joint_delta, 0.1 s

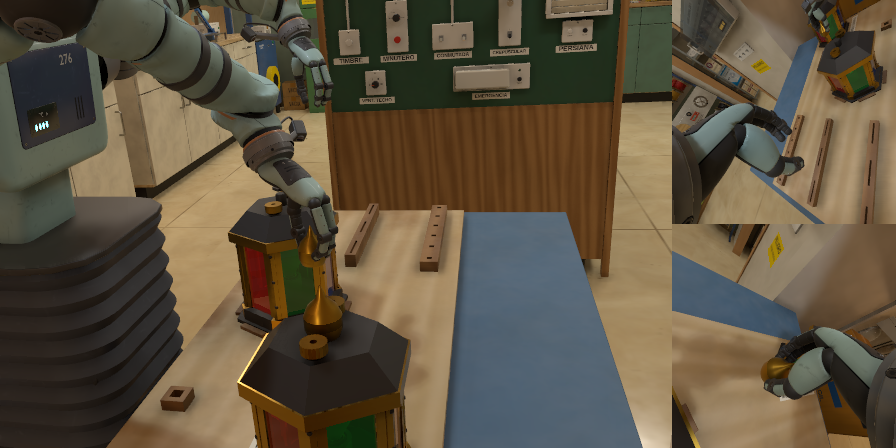R joints 107 44 -109 106 -141 92 -79, 507 -139 182, 1 0 -100, 78 -63 0, 27, tips 13 18 104, 20 58 105, 5 58 105. L joints 67 108 -62 126 120 -50 10, 403 313 288, 0 -1 -100, -79 61 0, 34, tips 13 -16 104, 20 -62 105, 5 -62 105. Torso joints 289. Base. Camera 720 -859 491, -23 91 -35, 97 21 -8

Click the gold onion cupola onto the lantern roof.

R549491523543524509469485t501522494i499488497m500489496 L500500500500500500500501t500500500i500500500m500500500 B500500500
